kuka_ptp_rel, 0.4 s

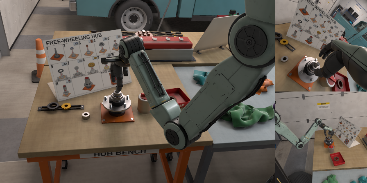R joints 3 16 115 -15 -96 19, 628 -61 169, 1 -1 -100, 88 -47 1, 54, tips 20 20 149, 31 92 150, 8 92 150, -14 49 80. Torso joints 691. Camera -103 557 774, 58 -59 -56, -68 -73 7

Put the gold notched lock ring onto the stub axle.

PTP_REL {A1 -5.33, A2 4.83, A3 -8.62, A4 -3.38, A5 1.95, A6 6.16}
GRIP(54.8)
